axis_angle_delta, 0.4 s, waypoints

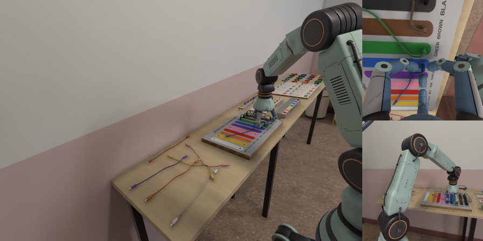R 365 -272 41, -1 0 -100, -88 47 1, 21, tips 0 -18 132, 16 9 133, -16 10 132. Base. Camera 53 584 495, 66 -62 -42, -72 -69 -9

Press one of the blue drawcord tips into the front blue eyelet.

position: -0.1 -0.2 0.0; rotation: 0.66 -0.75 -0.01 0.1; gripper: 1.1; thumb: 0.0 0.5 0.1; index: -0.6 -0.2 0.0; middle: 0.4 -0.3 0.0
base: 0.0 0.0 0.0
